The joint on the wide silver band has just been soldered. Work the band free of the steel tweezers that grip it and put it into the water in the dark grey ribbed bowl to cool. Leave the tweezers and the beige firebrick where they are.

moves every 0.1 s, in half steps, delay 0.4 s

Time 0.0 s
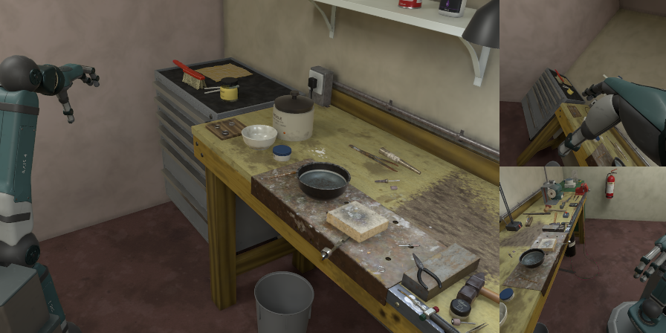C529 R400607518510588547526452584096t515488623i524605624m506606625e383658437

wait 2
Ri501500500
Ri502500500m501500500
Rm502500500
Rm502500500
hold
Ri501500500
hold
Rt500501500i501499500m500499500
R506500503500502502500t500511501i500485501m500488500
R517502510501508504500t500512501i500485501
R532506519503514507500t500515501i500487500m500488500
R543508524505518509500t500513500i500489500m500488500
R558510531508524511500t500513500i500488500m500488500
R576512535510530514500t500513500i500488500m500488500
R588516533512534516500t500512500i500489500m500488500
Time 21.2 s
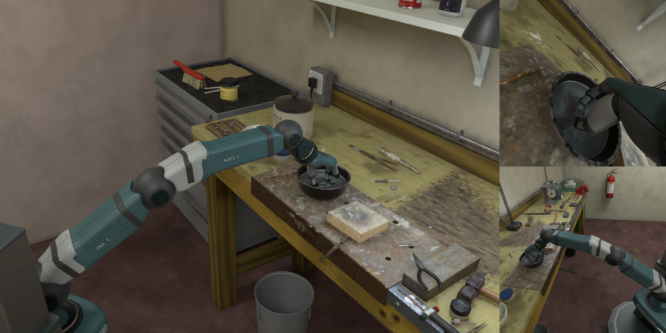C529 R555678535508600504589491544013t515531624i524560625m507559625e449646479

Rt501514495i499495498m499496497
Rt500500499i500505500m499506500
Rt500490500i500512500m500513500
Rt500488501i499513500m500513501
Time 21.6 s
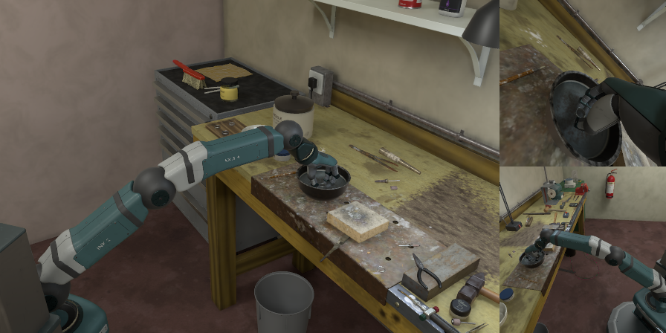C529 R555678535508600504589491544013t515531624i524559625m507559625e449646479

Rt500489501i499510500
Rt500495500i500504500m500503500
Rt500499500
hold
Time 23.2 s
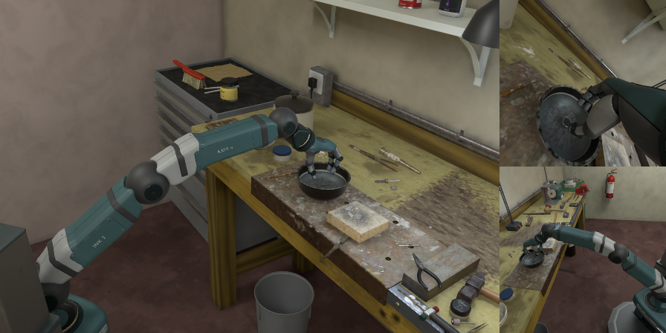C529 R554663535517598508588481543038t515520625i524574625m506573625e445641477

R494478497
hold
hold
hold
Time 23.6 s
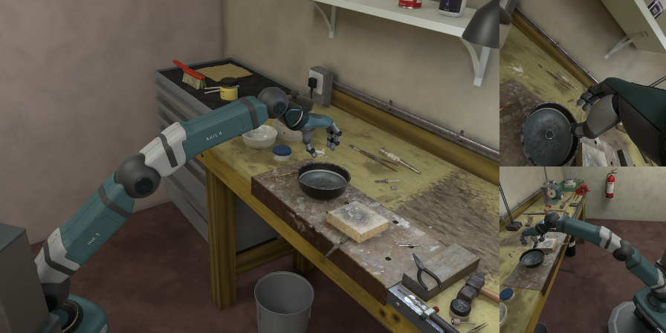C529 R552646534526596513586471542038t515520625i524574625m506573625e441636475

hold
hold
hold
hold
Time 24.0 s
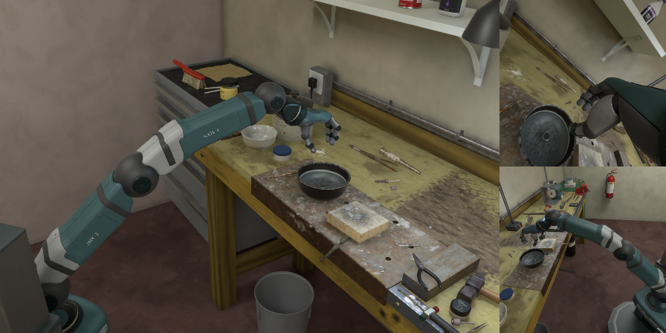C529 R552643533527595513586470542038t515520625i524574625m506573625e440635475

hold
hold
hold
hold
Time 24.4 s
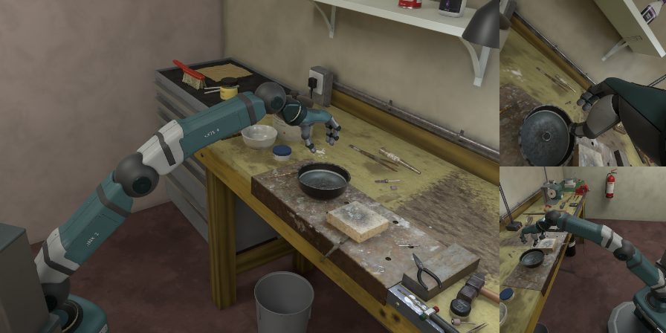C529 R552643533527595513586470542038t515520625i524574625m506573625e440635475

hold
hold
hold
hold
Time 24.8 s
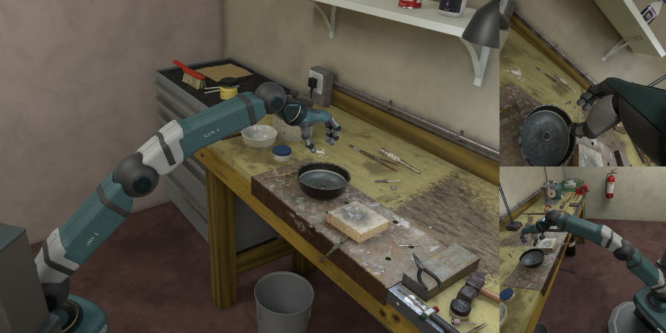C529 R552643533527595513586470542038t515520625i524574625m506573625e440635475

hold
hold
hold
hold
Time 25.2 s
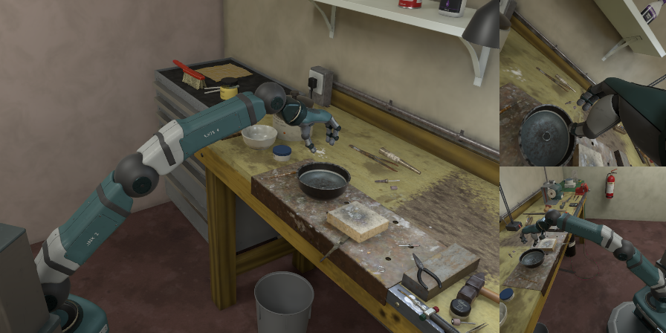C529 R552643533527595513586470542038t515520624i524574625m506573625e440635475

done
